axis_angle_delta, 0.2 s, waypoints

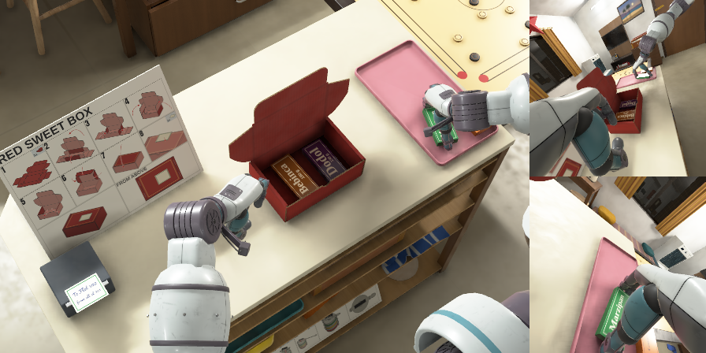R 641 -327 23, -5 -17 -98, 95 -32 1, 107, tips 22 -5 154, 30 124 155, 6 121 155. L 606 260 190, 1 -20 -98, -50 85 -18, 16, tips 24 -33 133, 26 -84 136, 9 -54 93. Base. Camera -32 662 1627, 42 -29 -86, -55 -84 1

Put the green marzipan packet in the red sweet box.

right position: 0.0 0.0 0.7; rotation: -0.04 1.00 0.07 0.3; gripper: 9.2; thumb: 0.0 1.7 0.2; index: 0.0 -1.1 0.3; middle: 0.0 -0.7 0.0
left position: 0.0 0.0 0.0; gripper: 1.6; thumb: 0.0 0.0 0.0; index: 0.0 0.0 -0.1; middle: 0.0 0.0 -0.1
base: 0.0 0.0 0.0
